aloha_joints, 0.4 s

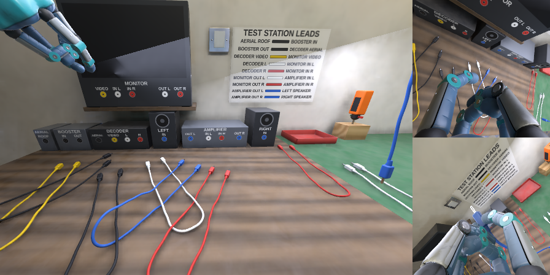R joints 126 74 -61 88 -95 94 42, 484 -297 1450, 84 0 -55, -55 -1 -84, 0, tips 0 16 98, 10 0 122, 0 -16 74, -10 0 121. L joints 75 81 -50 129 -104 70 50, 471 244 1099, 62 -22 -75, 70 -26 66, 0, tips 0 -16 98, 15 0 123, 0 16 74, -15 0 123. Torso joints 427. Base. Head 0 20. Camera 169 0 1060, 94 0 -34, 0 -100 0
[1.304, 1.418, -0.872, 2.257, -1.809, 1.225, 0.881, 0.00, 0.000, -0.016, 0.098, 0.015, 0.000, 0.123, 0.000, 0.016, 0.074, -0.015, 0.000, 0.123, 2.204, 1.289, -1.062, 1.538, -1.660, 1.646, 0.736, 0.00, 0.000, 0.016, 0.098, 0.010, 0.000, 0.122, 0.000, -0.016, 0.074, -0.010, 0.000, 0.121, 0.427, 0.000, 0.000, 0.000, 0.002, 0.352]

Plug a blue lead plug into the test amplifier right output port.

[1.304, 1.418, -0.872, 2.256, -1.809, 1.224, 0.880, 0.00, 0.000, -0.023, 0.085, 0.015, 0.000, 0.123, 0.000, 0.017, 0.079, -0.015, 0.000, 0.123, 2.160, 1.182, -1.095, 1.415, -1.729, 1.567, 0.703, 0.00, 0.000, 0.024, 0.085, -0.007, 0.000, 0.111, 0.000, -0.017, 0.080, 0.007, 0.000, 0.111, 0.427, 0.000, 0.000, 0.000, 0.001, 0.352]
